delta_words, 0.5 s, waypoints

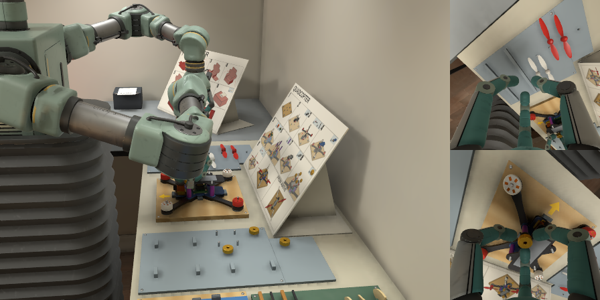R -84 515 1067, 0 100 0, -16 0 99, 29, tips 0 -23 132, 20 11 132, -19 11 132. L -87 442 1401, 0 100 0, 100 0 7, 25, tips 0 21 147, 18 -10 147, -18 -10 146. Base. Camera 572, 1 37 93, 100 -2 0

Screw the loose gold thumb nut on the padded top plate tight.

R left 1 up 1 ccw 75 open 1t500500500i500500501m500500501 L right 0 open 1t500500500i500500499m500500500 B500500500
